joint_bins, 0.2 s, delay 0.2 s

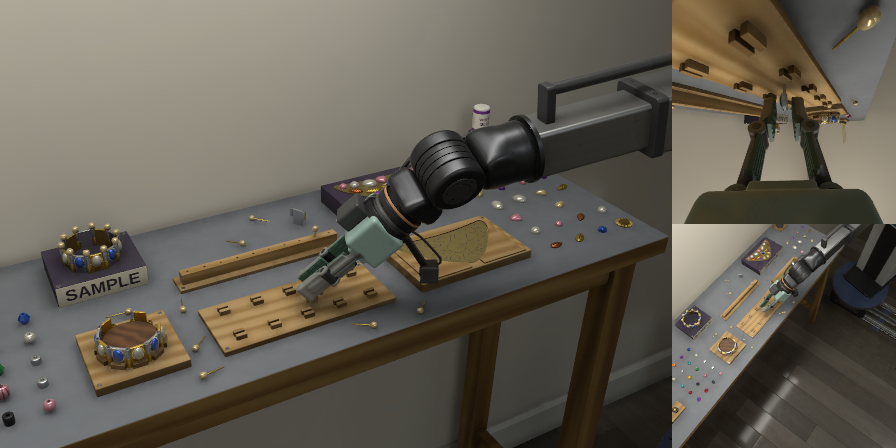R joints -2 83 131 134 -21 -41 30, 923 -28 899, 67 -22 -71, 30 95 -1, 17. Torso joints 662. Base. Camera 1119 754 1447, -24 -83 -50, -96 28 0

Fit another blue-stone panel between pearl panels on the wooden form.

128 128 128 128 128 128 128 17 128 128 128 128
